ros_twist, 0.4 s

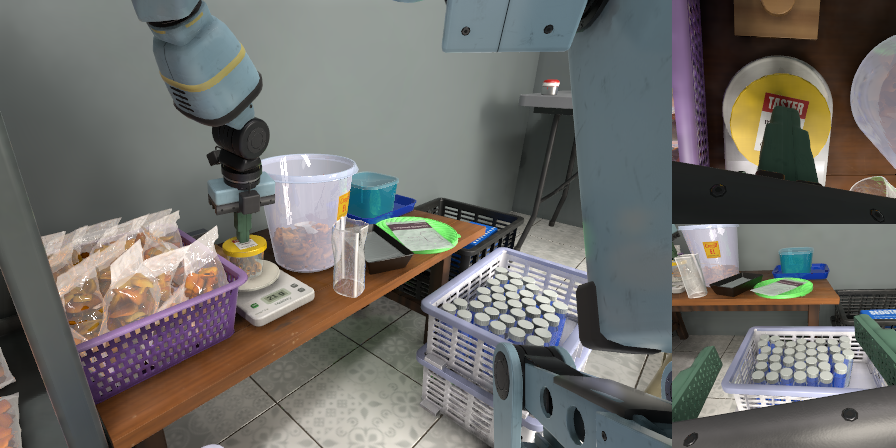R 346 -255 146, 49 87 -7, 86 -47 18, 110. L 312 626 116, 18 16 -97, 69 -72 1, 0. Base. Camera -322 322 410, 91 17 -37, 18 -98 0

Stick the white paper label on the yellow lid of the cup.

right_twist: {linear: {x: 0.000, y: 0.000, z: 0.000}, angular: {x: 0.00, y: 0.00, z: 0.00}}
right_gripper: {position: 0.110}
left_twist: {linear: {x: 0.001, y: 0.001, z: -0.013}, angular: {x: 0.00, y: 0.00, z: 0.00}}
left_gripper: {position: 0.001}
cmd_vel: {linear: {x: 0.000, y: 0.000}, angular: {z: 0.000}}
